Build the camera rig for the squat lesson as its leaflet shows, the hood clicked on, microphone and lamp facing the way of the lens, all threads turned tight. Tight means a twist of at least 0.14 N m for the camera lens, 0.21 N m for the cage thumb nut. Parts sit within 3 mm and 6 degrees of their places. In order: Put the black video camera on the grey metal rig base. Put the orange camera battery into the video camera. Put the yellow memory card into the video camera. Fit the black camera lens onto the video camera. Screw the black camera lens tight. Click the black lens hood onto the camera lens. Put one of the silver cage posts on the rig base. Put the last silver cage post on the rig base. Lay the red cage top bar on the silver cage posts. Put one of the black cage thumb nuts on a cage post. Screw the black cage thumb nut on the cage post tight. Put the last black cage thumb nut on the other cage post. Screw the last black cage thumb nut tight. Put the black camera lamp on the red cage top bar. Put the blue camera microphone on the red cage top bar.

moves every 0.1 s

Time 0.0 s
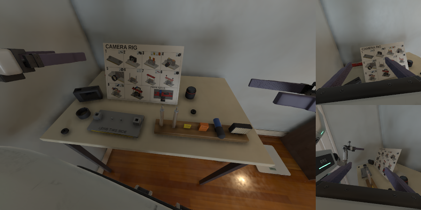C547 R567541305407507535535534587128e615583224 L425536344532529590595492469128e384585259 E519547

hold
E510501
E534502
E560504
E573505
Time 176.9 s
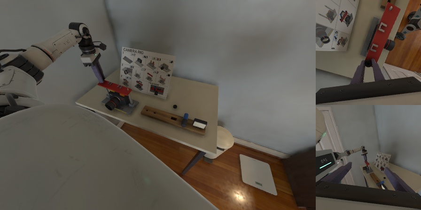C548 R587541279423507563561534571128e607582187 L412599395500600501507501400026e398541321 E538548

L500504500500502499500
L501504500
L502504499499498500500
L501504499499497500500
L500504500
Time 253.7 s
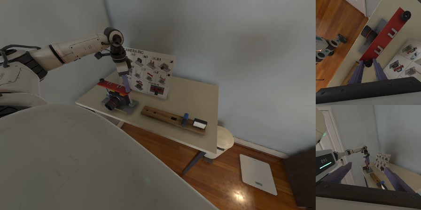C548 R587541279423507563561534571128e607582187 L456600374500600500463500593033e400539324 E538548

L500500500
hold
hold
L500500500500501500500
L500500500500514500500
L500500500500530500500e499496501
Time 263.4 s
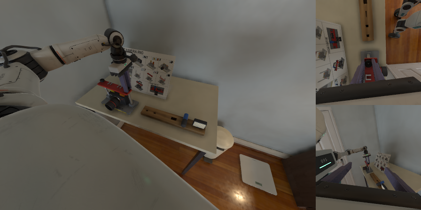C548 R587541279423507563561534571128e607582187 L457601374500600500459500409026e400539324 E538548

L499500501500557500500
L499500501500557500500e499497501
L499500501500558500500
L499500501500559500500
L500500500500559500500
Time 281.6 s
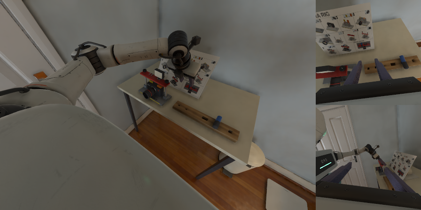C548 R587541279423507563561534571128e607582187 L543586368536582544577500436050e445543342 E538548

L540522463501500499500
L539522464501499499500
L540523464501499499500
L540522464e544511490
L539523463501500498500e542511487
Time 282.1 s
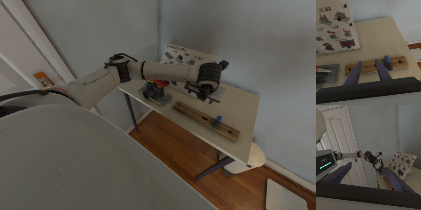C548 R587541279423507563561534571128e607582187 L565599348536581546578500438050e469550338 E538548

L538523465501499498500
L534525468501499499500
L529526473501500499500
L521521481
L513515488
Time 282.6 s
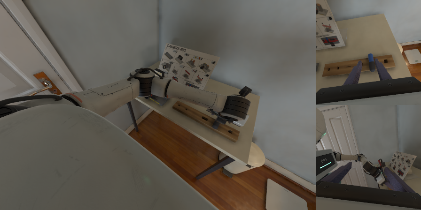C548 R587541279423507563561534571128e607582187 L582612332537580548579500439050e488557329 E538548

L506508494500500499500
hold
L500500500
hold
hold
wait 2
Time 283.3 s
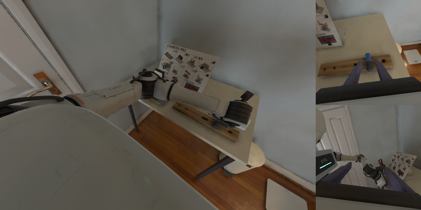C548 R587541279423507563561534571128e607582187 L584614331538580548579499439050e489558328 E538548

L501510503
L503521505
L505526506
L505526506501500500500
L504523505
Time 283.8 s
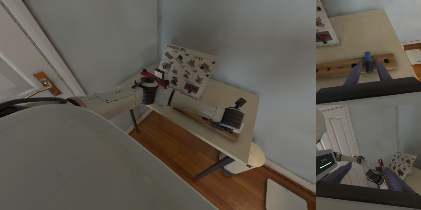C548 R587541279423507563561534571128e607582187 L586625333537579548579500439050e490563325 E538548

L503518504
L502511503
hold
hold
L500500499500500500460
L499500500500500500460
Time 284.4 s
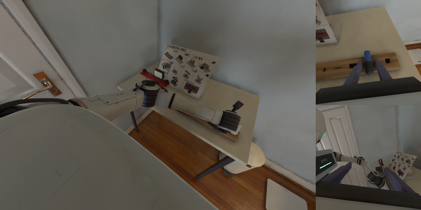C548 R587541279423507563561534571128e607582187 L586629334537579548579500439050e490565324 E538548

L500500500500500500460
L500500500
L500500500500500500460
L500500500500500500490
L500498500500500500490
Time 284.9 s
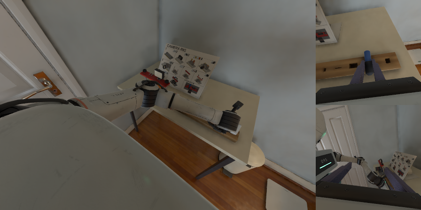C548 R587541279423507563561534571128e607582187 L586629334537579548579500439027e490565324 E538548

L500488500500500500490
L500477500
L500473500
L500476500
L500486501
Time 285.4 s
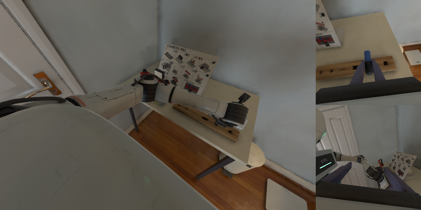C548 R587541279423507563561534571128e607582187 L586618334537579548579500439027e490560326 E538548

L500495500
hold
hold
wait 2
L492495506
L483488512500501500500
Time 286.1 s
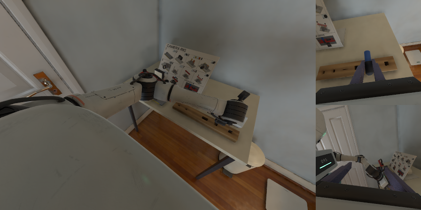C548 R587541279423507563561534571128e607582187 L584616336537579548579500439027e489559327 E538548

L473481520e471487520
L465476525
L460473528
L458471530500501500500
L456471531
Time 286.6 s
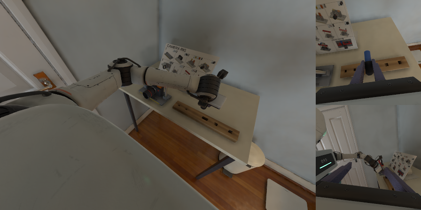C548 R587541279423507563561534571128e607582187 L564602350539579548578500437027e468552338 E538548

L456471530
L456472529500501501500
L455472530e451481503
L454473529
L454473529500501500500
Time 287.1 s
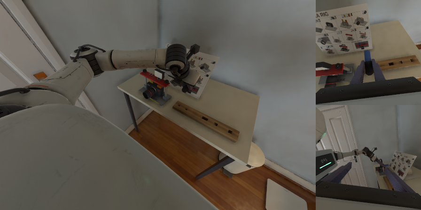C548 R587541279423507563561534571128e607582187 L539587366539579547577500436027e441543341 E538548

L454474529
L454473528
L454473528
L454474529501501500500
L455474529
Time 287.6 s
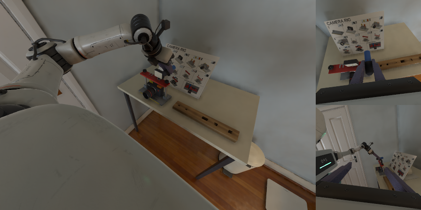C548 R587541279423507563561534571128e607582187 L513572382541578547576500434027e417538334 E538548

L454475529500501500500
L453484531
L454496532
L461516532501500500500
L470535529
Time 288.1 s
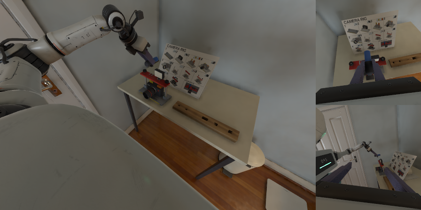C548 R587541279423507563561534571128e607582187 L490572399541578546575500434027e403536326 E538548

L478544525
L484543520
L489533513
L493522508
L497511504
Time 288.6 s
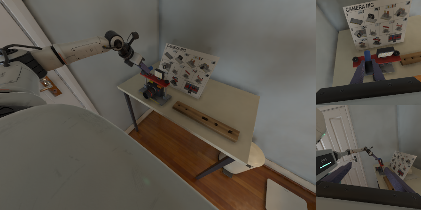C548 R587541279423507563561534571128e607582187 L483590407541578547575500434027e401538324 E538548

hold
hold
hold
hold
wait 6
L504505504
